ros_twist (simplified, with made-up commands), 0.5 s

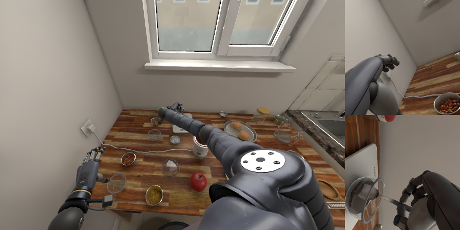R 620 -524 116, -34 -79 -51, 91 -42 4, 0, tips 19 35 107, 20 53 108, 7 44 65, -10 42 58, -21 41 53. L 498 45 173, 54 -37 -76, -73 24 -64, 96, tips 15 23 117, 21 -117 117, 4 -117 118, -13 -118 115, -27 -112 97. Base. Head -37 41. Camera 119 -49 683, 60 -45 -66, -60 -80 0

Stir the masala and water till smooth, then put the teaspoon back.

right_twist: {linear: {x: -0.064, y: -0.085, z: -0.014}, angular: {x: 0.11, y: -0.04, z: 0.01}}
right_gripper: {position: 0.000}
right_thumb: {thumb_x: 0.000, thumb_y: 0.000, thumb_z: 0.000}
right_index: {index_x: 0.000, index_y: 0.000, index_z: 0.000}
right_middle: {middle_x: 0.000, middle_y: 0.000, middle_z: 0.002}
right_ring: {ring_x: 0.000, ring_y: 0.000, ring_z: 0.003}
right_little: {little_x: 0.000, little_y: 0.000, little_z: 0.000}
left_twist: {linear: {x: 0.000, y: 0.000, z: 0.000}, angular: {x: 0.00, y: 0.00, z: 0.00}}
left_gripper: {position: 0.096}
left_thumb: {thumb_x: 0.000, thumb_y: 0.000, thumb_z: 0.000}
left_index: {index_x: 0.000, index_y: 0.000, index_z: 0.000}
left_middle: {middle_x: 0.000, middle_y: 0.000, middle_z: 0.000}
left_ring: {ring_x: 0.000, ring_y: 0.000, ring_z: 0.000}
left_little: {little_x: 0.000, little_y: 0.000, little_z: 0.000}
cmd_vel: {linear: {x: 0.000, y: 0.000}, angular: {z: 0.000}}
head: {pan: 0.00, tilt: 0.00}
